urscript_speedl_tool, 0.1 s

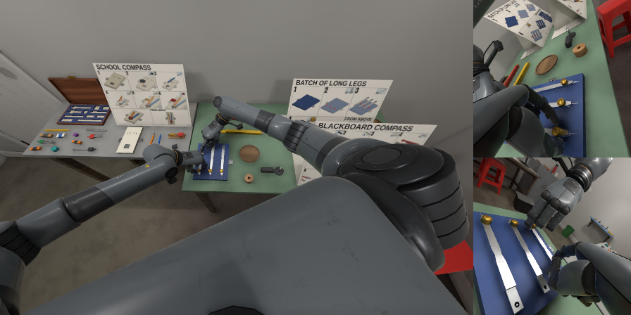R -126 675 442, -12 99 -8, -84 -14 -52, 0, tips 35 77 94, 30 110 120, 6 40 65, -13 38 59. L -175 662 301, -1 100 0, -84 -1 -54, 11, tips 17 -27 123, 25 -65 125, 6 -44 75, -13 -40 67. Base. Head -24 61. Camera 696, 0 88 48, 100 0 0

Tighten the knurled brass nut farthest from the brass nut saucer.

speedl(in_tool([-0.002, 0.003, 0.002, 0.00, 0.00, 0.00]), a=5) # right
rq_move(255) # right
set_thumb([0.000, 0.000, 0.000]) # right
set_index([0.000, 0.000, 0.000]) # right
set_middle([0.000, 0.000, 0.000]) # right
set_ring([0.000, 0.000, 0.000]) # right
speedl(in_tool([0.002, 0.000, 0.006, 0.00, 0.00, 0.00]), a=5) # left
rq_move(226) # left
set_thumb([0.000, 0.000, 0.000]) # left
set_index([0.000, 0.000, 0.000]) # left
set_middle([0.000, 0.000, 0.000]) # left
set_ring([0.000, 0.000, 0.000]) # left
set_base([0.000, 0.000, 0.00])
set_head([0.00, 0.00])
